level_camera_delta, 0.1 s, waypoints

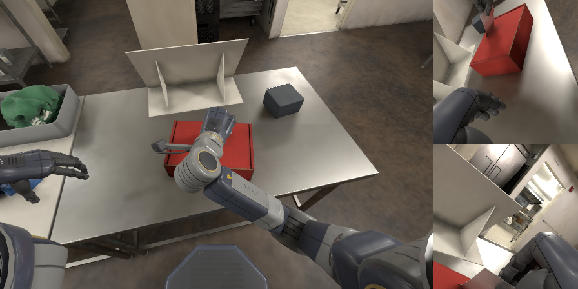R 0 435 367, 13 85 51, 20 -53 82, 0, tips 15 40 124, 20 50 125, 4 51 125, -12 47 121, -27 49 110. L -394 456 188, 1 100 0, -82 1 -57, 96, tips 15 11 123, 21 -104 124, 4 -104 126, -12 -104 122, -28 -103 103. Base. Head 0 55. Camera 605, 0 82 57, 100 0 0

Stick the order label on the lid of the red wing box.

R500500500t501515494i500489495m500496498r500500500l500500500 L501500500t500499501i500499500m500501500r500500500l500500500 B500500500 E502498
